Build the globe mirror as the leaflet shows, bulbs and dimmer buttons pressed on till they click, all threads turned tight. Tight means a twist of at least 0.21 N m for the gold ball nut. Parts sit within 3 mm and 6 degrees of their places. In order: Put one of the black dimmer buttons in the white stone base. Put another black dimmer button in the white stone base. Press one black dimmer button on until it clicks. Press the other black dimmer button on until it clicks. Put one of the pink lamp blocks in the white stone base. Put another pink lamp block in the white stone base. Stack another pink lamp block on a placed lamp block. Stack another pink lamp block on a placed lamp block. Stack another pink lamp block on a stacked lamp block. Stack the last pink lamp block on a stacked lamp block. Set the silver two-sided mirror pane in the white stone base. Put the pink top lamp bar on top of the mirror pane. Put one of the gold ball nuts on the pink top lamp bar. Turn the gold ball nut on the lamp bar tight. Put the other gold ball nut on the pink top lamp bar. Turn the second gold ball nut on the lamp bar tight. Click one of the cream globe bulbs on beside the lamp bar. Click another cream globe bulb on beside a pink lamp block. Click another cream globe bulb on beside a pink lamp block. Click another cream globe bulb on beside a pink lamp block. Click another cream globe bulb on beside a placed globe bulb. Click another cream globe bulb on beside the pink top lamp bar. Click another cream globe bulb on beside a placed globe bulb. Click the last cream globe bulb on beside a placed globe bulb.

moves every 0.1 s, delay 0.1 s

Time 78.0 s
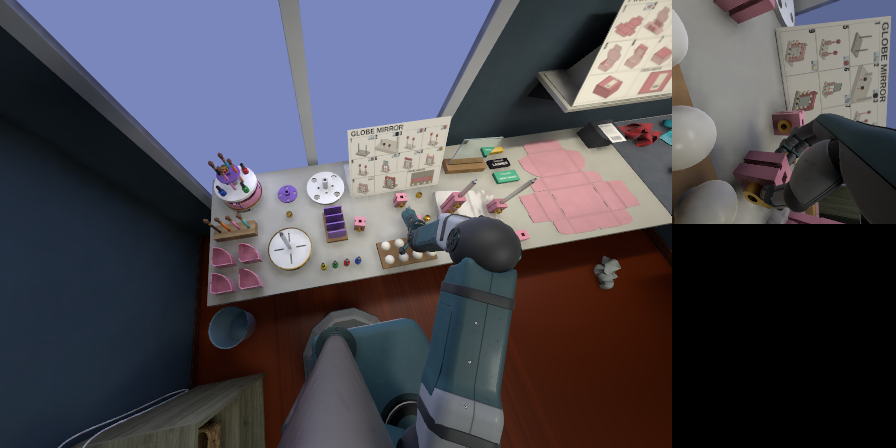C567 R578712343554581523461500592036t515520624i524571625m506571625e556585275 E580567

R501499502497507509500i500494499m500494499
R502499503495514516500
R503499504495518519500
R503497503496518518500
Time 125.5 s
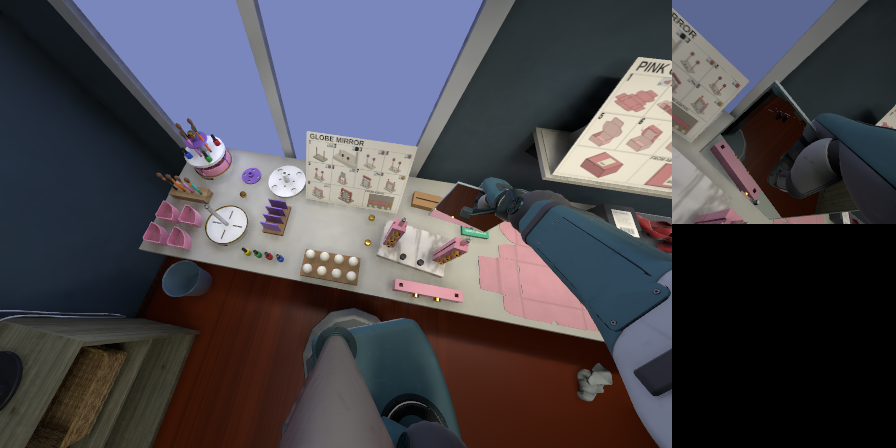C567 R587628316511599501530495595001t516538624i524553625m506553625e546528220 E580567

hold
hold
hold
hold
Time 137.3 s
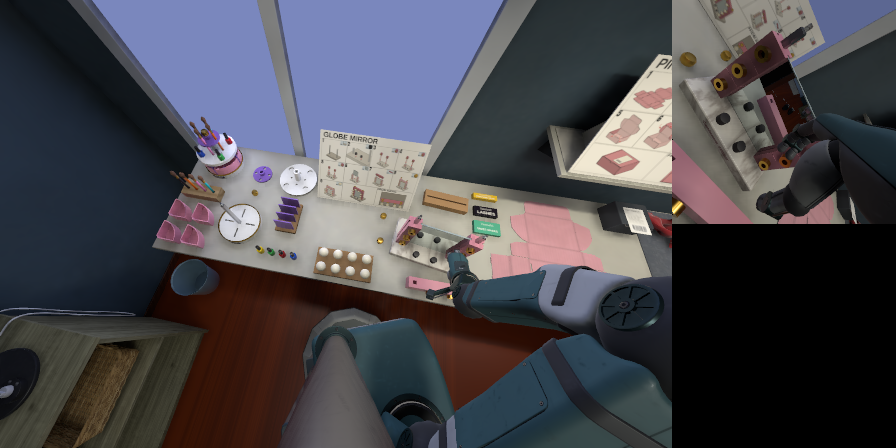C567 R593688283534594496517498599058t515510625i524583625m506583625e569551248 E580567

R504547480497499496500
R504538487
R503526495
R502513498
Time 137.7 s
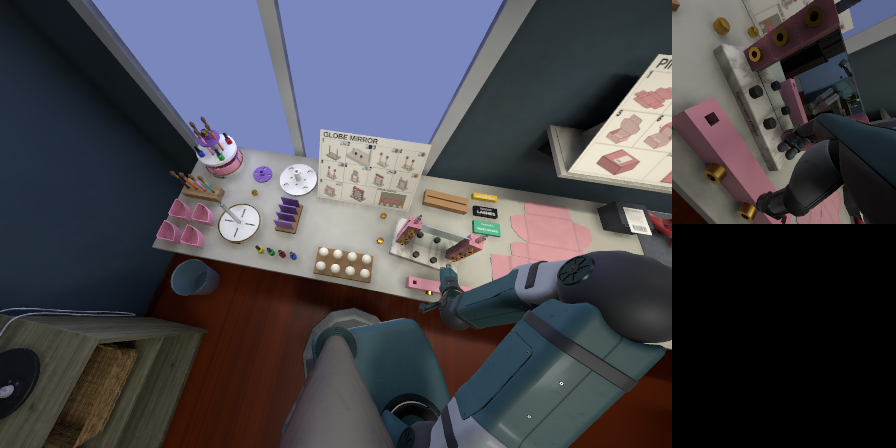C567 R595704277537593494516500599058t515510625i524583625m506583625e577564255 E580567

hold
hold
hold
R500507500
R501515499500501500500
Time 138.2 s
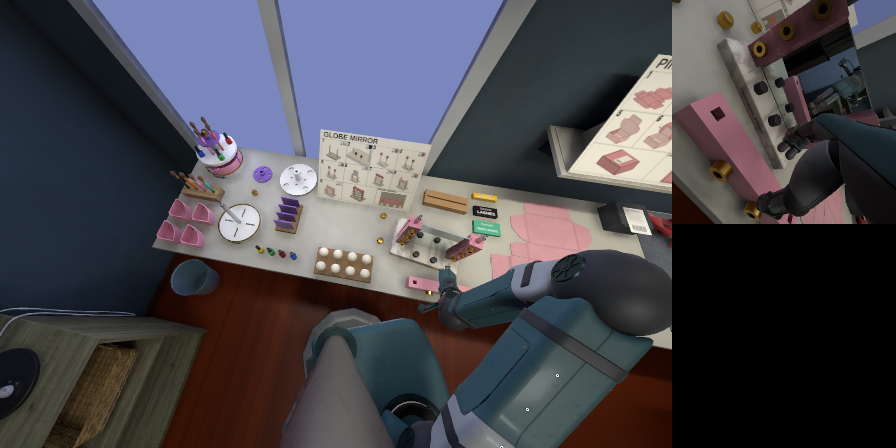C567 R595706277537593494516500599058t515510625i524583625m506583625e578568256 E580567

R501517498
R502516499500501500500
R502515499
R501513500
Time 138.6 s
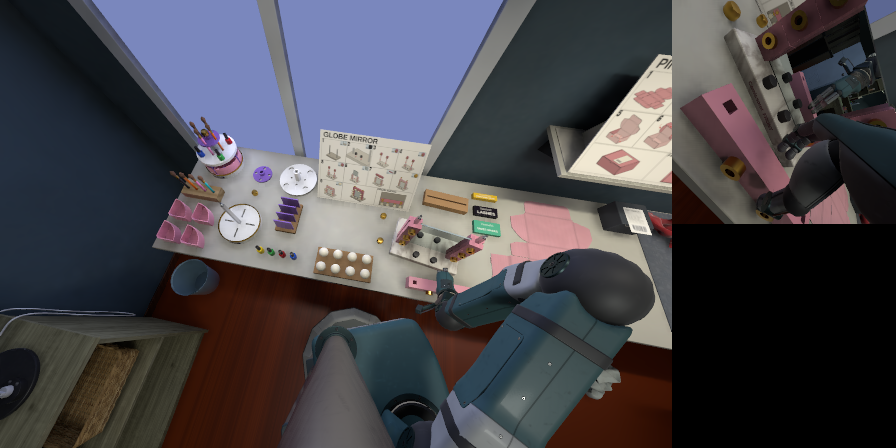C567 R596713276537593494517500599058t515510625i524583625m506583625e581575259 E580567

R500508500
R500502500
hold
hold
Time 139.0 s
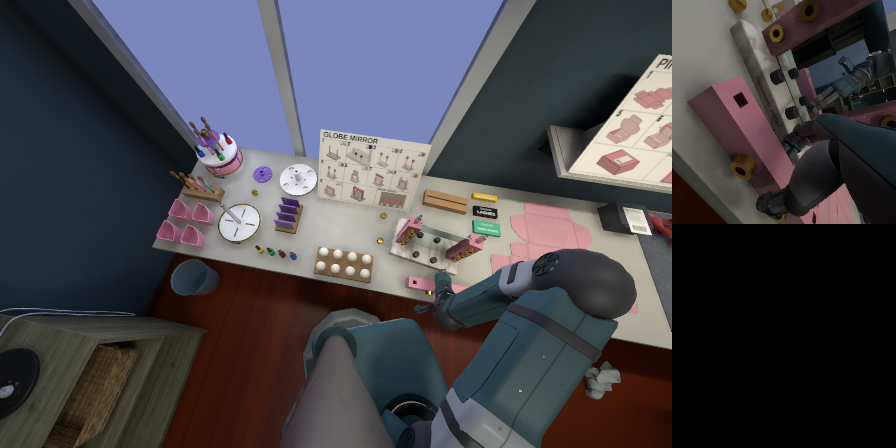C567 R596716276537593494517500599058t515510625i524583625m506583625e582579260 E580567

Rt500506500i500495500m500495500
hold
Rt500505500i500495500m500495500
Rt500504500i500495500m500495500
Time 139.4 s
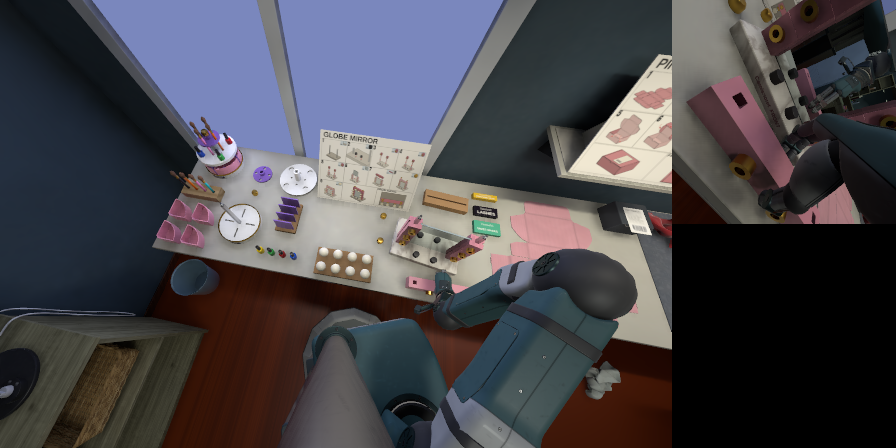C567 R596716276537593494517500599049t515515625i524579625m506579625e582579260 E580567

Rt500504500i500495500m500495500
Rt500504500i500495500m500495500
Rt500504500i500495500m500495500
Rt500504500i500495500m500494500
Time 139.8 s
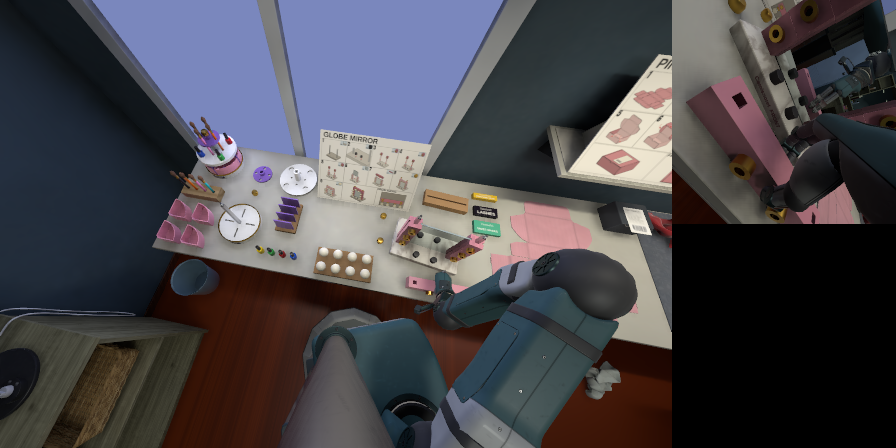C567 R596716276537593494517500599039t515519625i524573625m506573626e582579260 E580567

Rt500500499i500499500m500499500
Rt500506499i500498500m500498499
Rt501511498i499497499m500496498
Rt501515498i499494499m500494498
R500500500501502501500t501513498
R502498500502509507500t501514498i500493499m500493498
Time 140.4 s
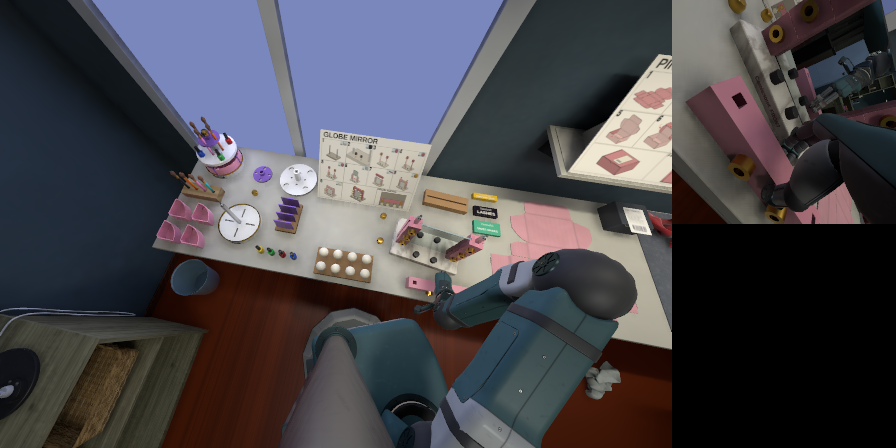C567 R596716276537593494517500599035t515521624i524571625m507571625e582579260 E580567

R503497500504517513500
R504497500507525518500m499493498
R504498499509530520500
R504499498510528517500
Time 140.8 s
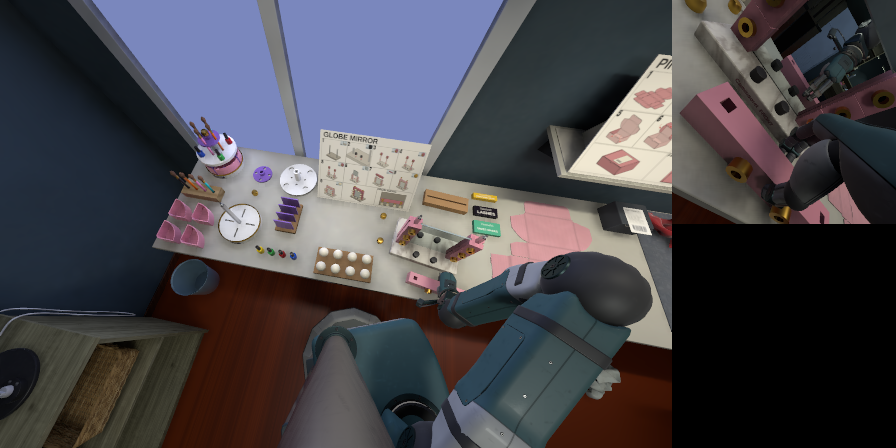C567 R596716276514599494546499589035t515521625i524571626m507571625e584575257 E580567

R503497498509523513500
R501488499505513507500
R499478500
R497468502500499500500
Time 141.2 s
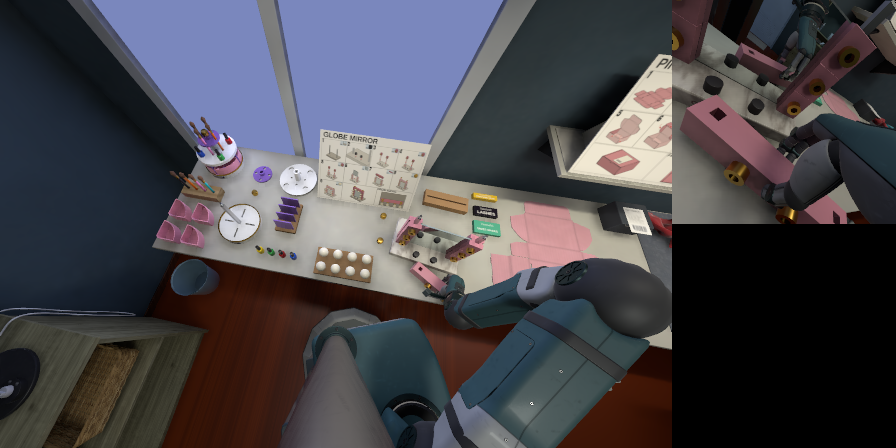C567 R597714276497600502568500574035t515521625i524571626m506571625e584573255 E580567

R495460505500497499500
R491457511499493498500
R485457517498490498500
R481457522498488498500
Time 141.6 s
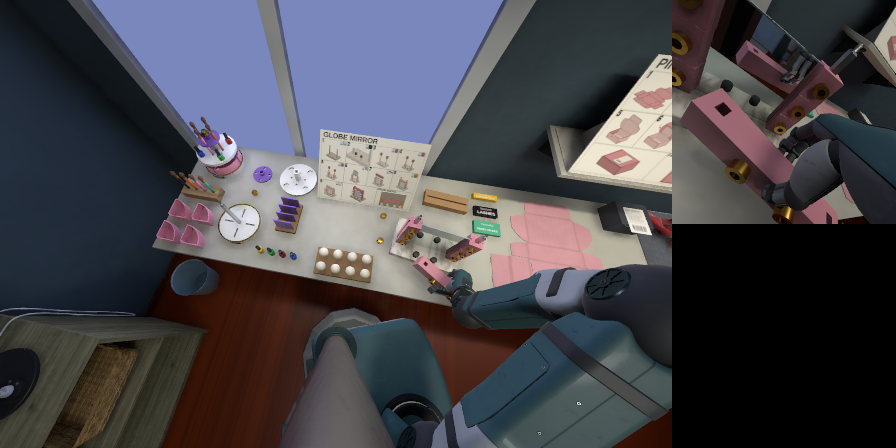C567 R594698278499600502564500577035t515521625i524571626m506571625e577557249 E580567

R479457524499487497500
R478457525499486497500
R477458525498486497500
R477458525499487497500
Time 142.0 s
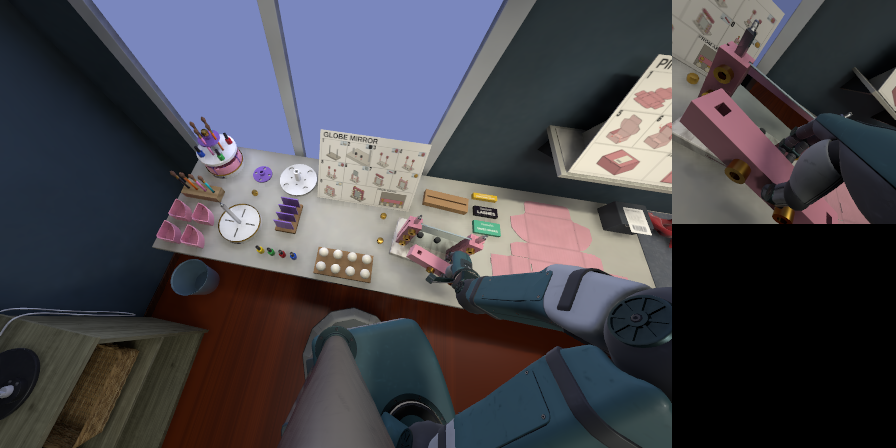C567 R585677289504600499546499589035t515521625i524571626m506571625e558539238 E580567

R477458525499487497500
R477458526499487497500
R477460528499487497500
R478463533499487497500
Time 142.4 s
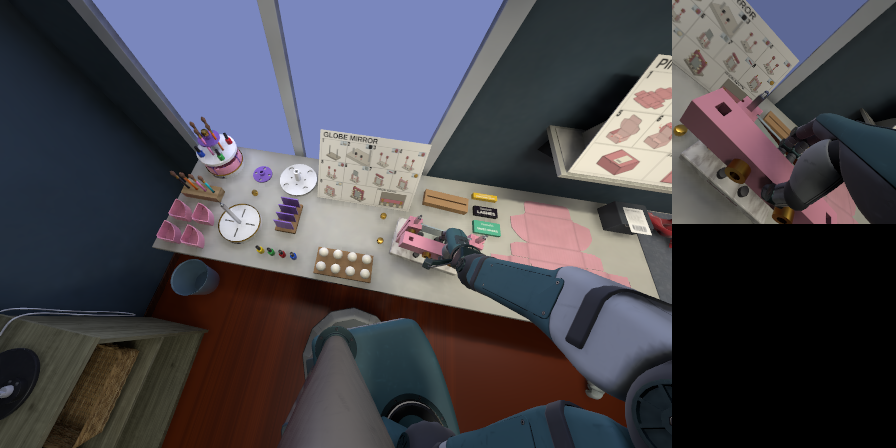C567 R577661299509600498529499596035t515521625i524571626m506571625e550532230 E580567

R480467537499487496500
R483475543500488496500
R486484547500489497500
R489492550500491497500
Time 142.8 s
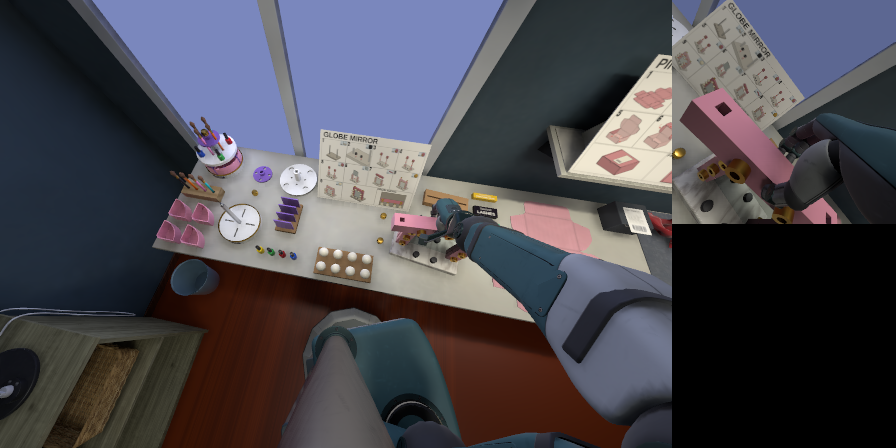C567 R568646317515599499508499600035t515521625i524571626m506571625e544532230 E580567

R492497548500493498500
R494499537500494498500
R496500524
R497500511501498499500
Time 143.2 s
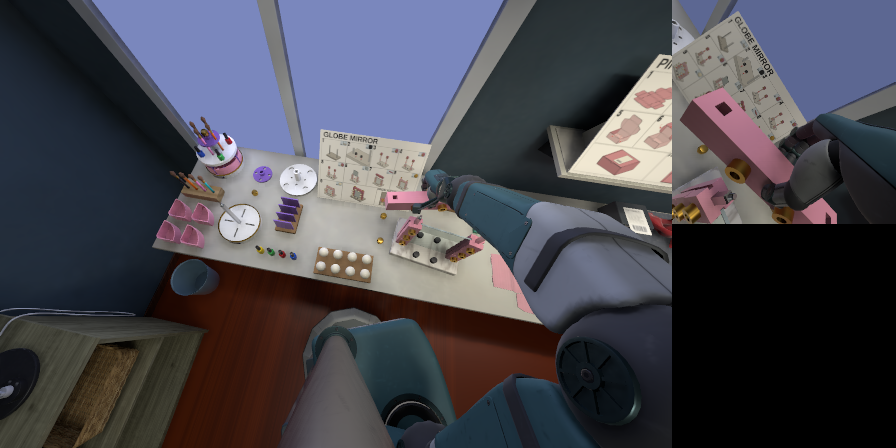C567 R565645334519598500498501600035t515521625i524571626m506571625e545536238 E580567

R498499503
hold
hold
B500500499
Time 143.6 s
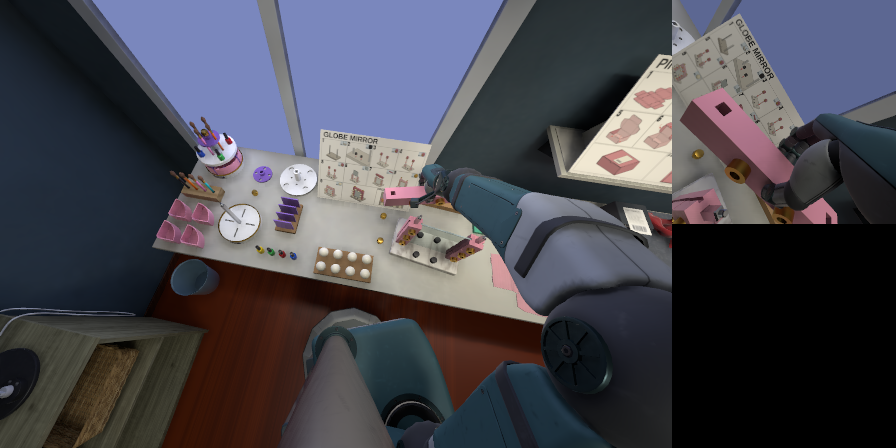C567 R565645337519598501496500600035t515521625i524571626m506571625e545537241 E580567

B498500491
B494500475
R501499499 B490500458
R501499499 B486501445
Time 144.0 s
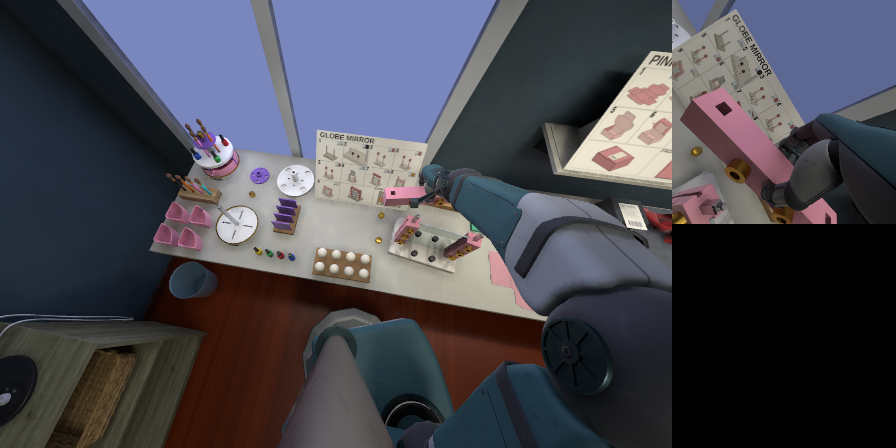C567 R565645337519598501496500600035t515521625i524571626m506571625e544537241 E580567

R501499499t501514497i498493498 B484501437
B484501434
B484501436
B486501442
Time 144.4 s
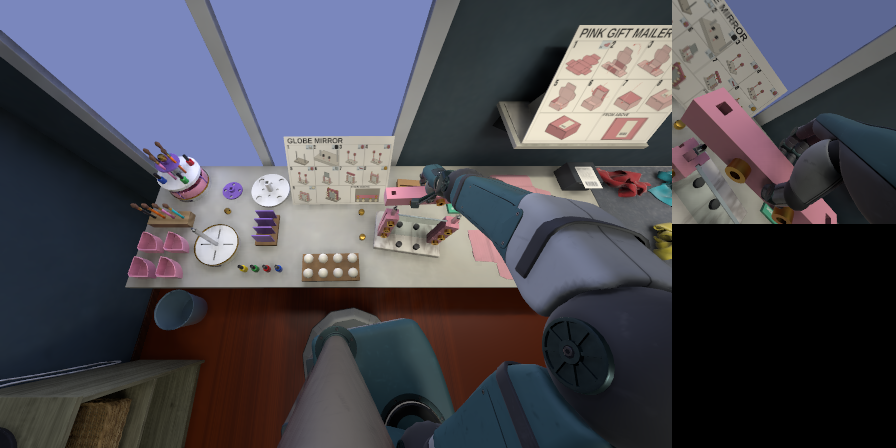C567 R565645337519598501497500600035t515521625i523571625m506571625e545537240 E580567

B489501453
B492500468
B496500486
R499499500
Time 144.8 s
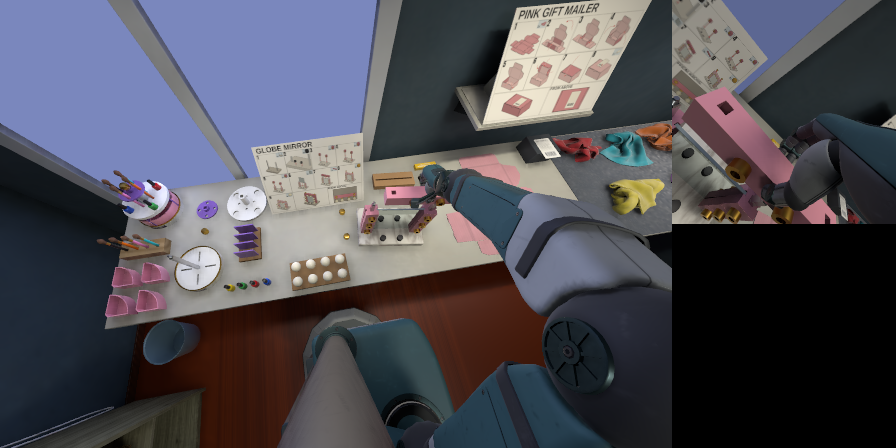C567 R565645337519598501497500600035t515521625i523571625m506571625e545537241 E580567

hold
hold
R500499500
hold
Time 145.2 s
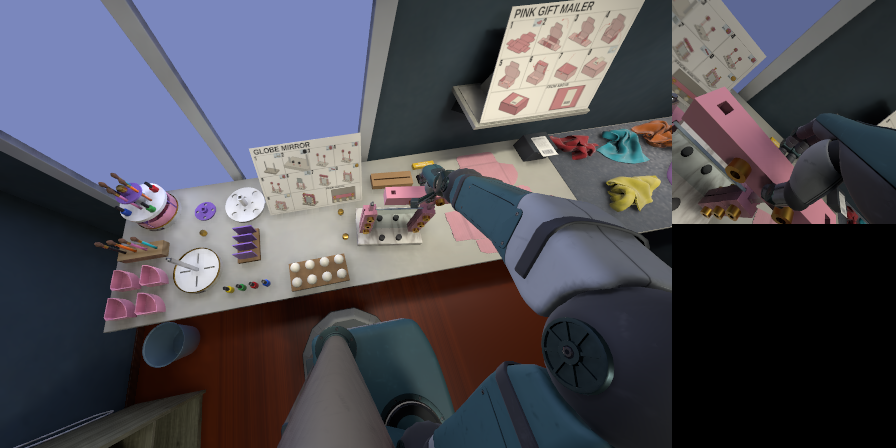C567 R565645337519598501497500600035t515521625i523571625m506571625e544537241 E580567

hold
hold
R493499500500500501500
R485499500500500502500
R478499500501500503500
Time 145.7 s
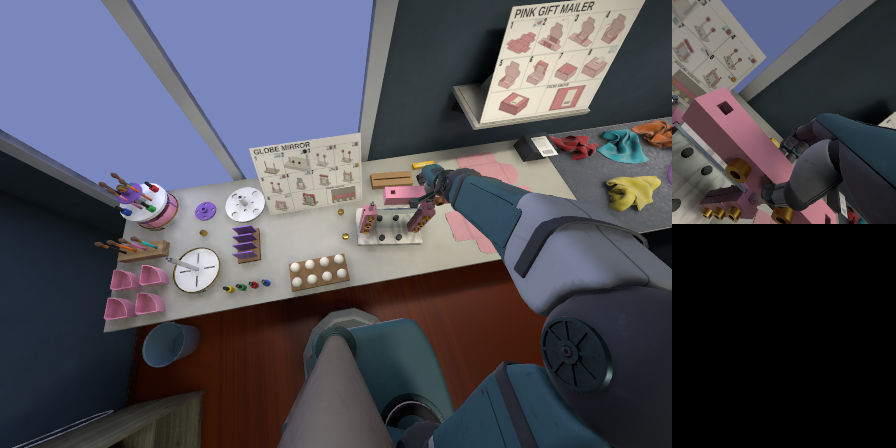C567 R562645337518598501496500600035t515521625i523571625m506571625e544537241 E580567

R474499501501500504500
R477499501
R484499500500499502500
R492499500
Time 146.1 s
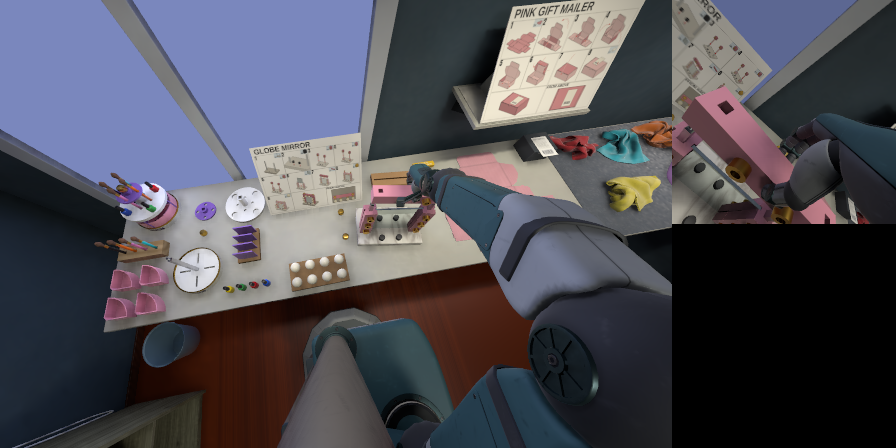C567 R553645338514599502496499600035t515521625i523571625m506571625e541537240 E580567

hold
R499499500
hold
R499500499
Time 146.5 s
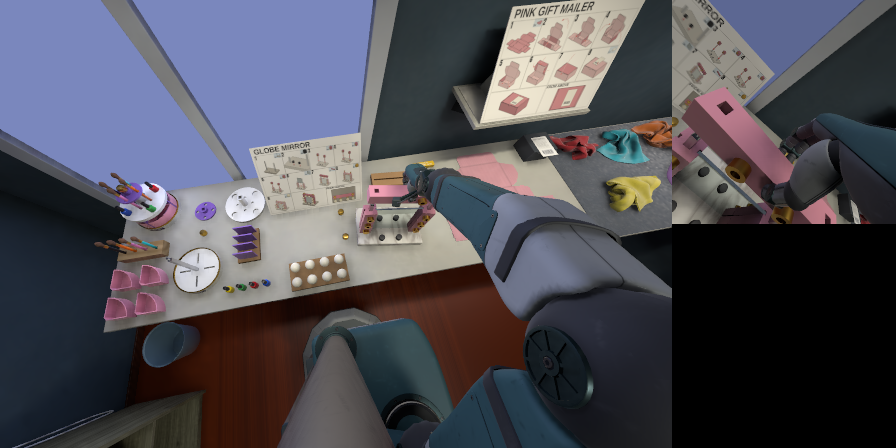C567 R552645338513599502496499600035t515521625i523571625m506571625e541537240 E580567

R499506499t500514497m501494499
R499513500499499500500
R500515500
R500514500
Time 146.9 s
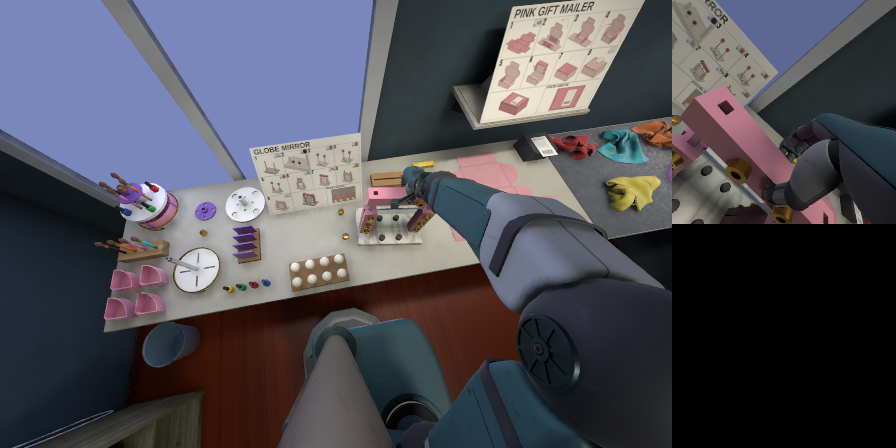C567 R551649338514599501495500600035t515521625i523571625m507571626e541538242 E580567

R500512499
R500511499
R500510499
R500509500
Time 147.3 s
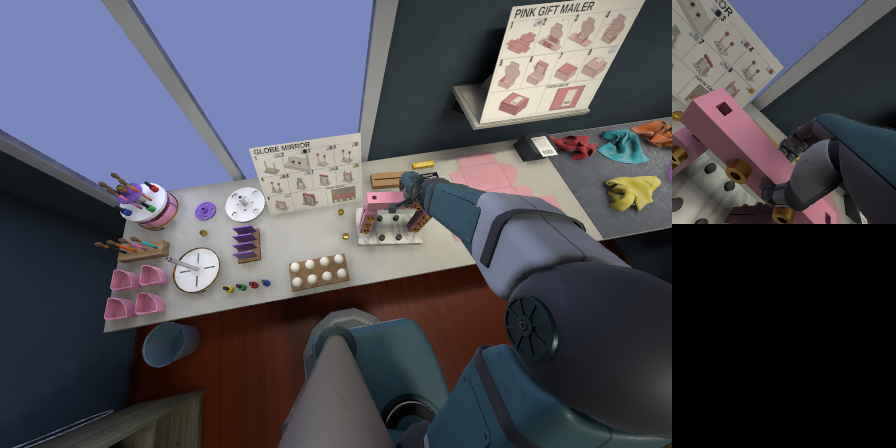C567 R551654338514599501495500600035t514521625i523571625m507571626e541540245 E580567

R499506500
hold
R498502499
hold
R499500500
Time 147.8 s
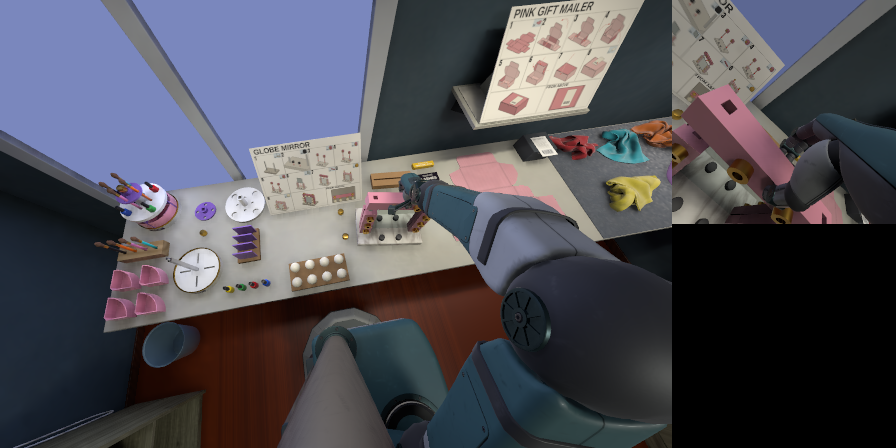C567 R552656338514599501495499600035t513521624i523571625m507571626e541541247 E580567

R499495500500500500500t503514497i500494499m499494498
R499488500501500500500
R499480499
R500478499501501501500
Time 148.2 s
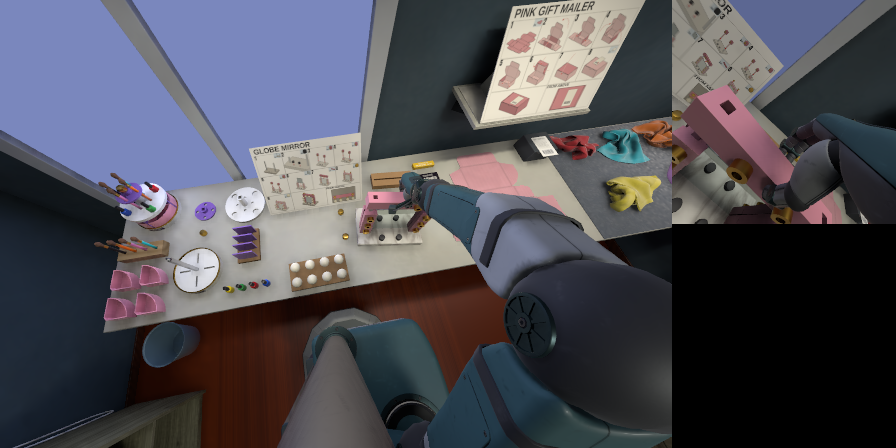C567 R552654337514599502496499600035t514521624i523571625m506571626e541540245 E580567

R501480500
R501484500501501500500
R500491500
hold
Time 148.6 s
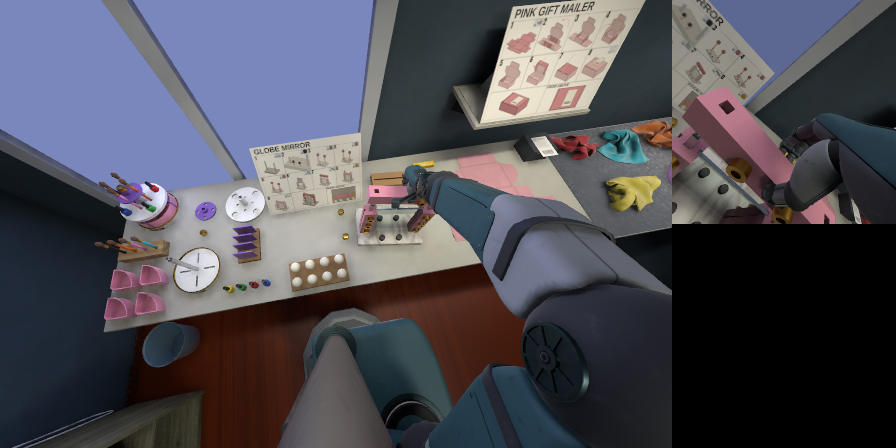C567 R552646337513599503497498600035t515521624i523571625m506571626e541537240 E580567

R500499500500500500500
hold
R500500500
R500506499499499499500
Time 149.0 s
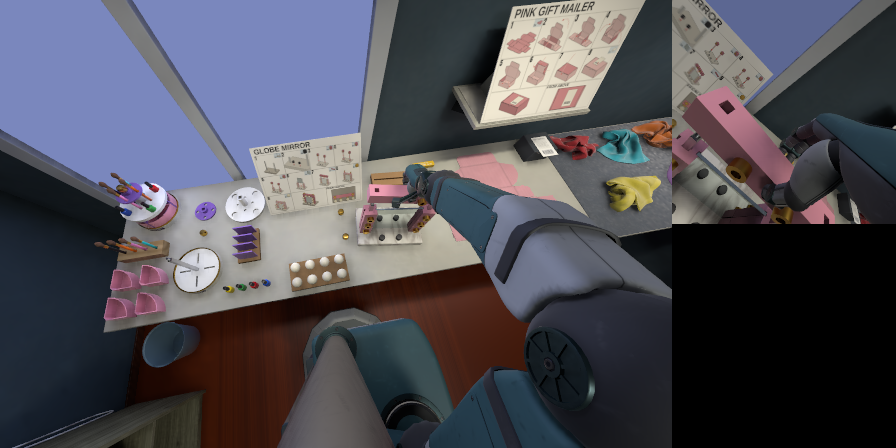C567 R552645337513599503497497600035t515521624i523571625m506571626e541537240 E580567

R499513499499498498500
R499515500
R500513500
R500511499500500500500
